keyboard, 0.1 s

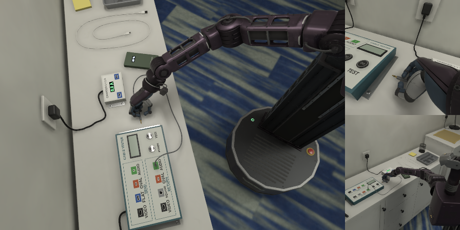R -111 873 368, 11 87 -49, -98 0 -21, 5, tips 15 27 90, 15 53 91, 5 37 62, -8 34 55, -18 33 49. Camera 1681, 0 92 39, 100 0 0

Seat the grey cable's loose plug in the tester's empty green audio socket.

> z3
